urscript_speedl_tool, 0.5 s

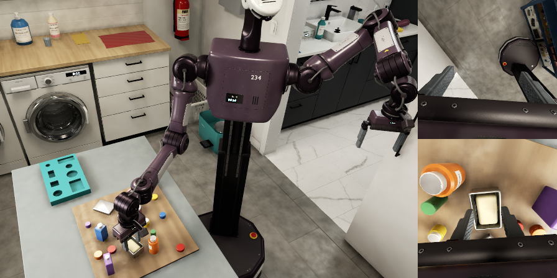R -226 1037 728, -1 100 0, -64 0 -77, 45. L 593 634 850, 0 100 0, -99 0 11, 110. Base. Camera 1085, 3 60 80, 100 -5 0

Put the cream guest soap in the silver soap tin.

speedl(in_tool([-0.091, -0.019, -0.059, 0.00, 0.02, -0.14]), a=5) # right
rq_move(92) # right
speedl(in_tool([0.001, -0.001, 0.000, 0.00, 0.00, 0.00]), a=5) # left
rq_move(0) # left
set_base([0.000, 0.000, 0.000])
